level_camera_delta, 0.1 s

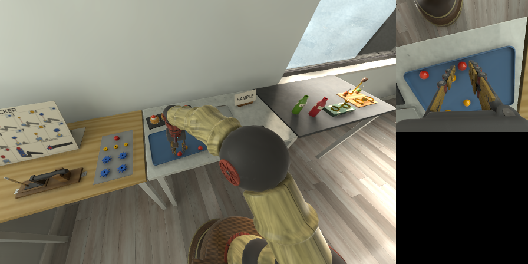R -108 673 427, -1 100 -1, -99 -1 -13, 38. Base. Camera 728, 0 77 64, 100 0 0

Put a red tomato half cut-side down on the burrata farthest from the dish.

R499515502500500500500 B500500500
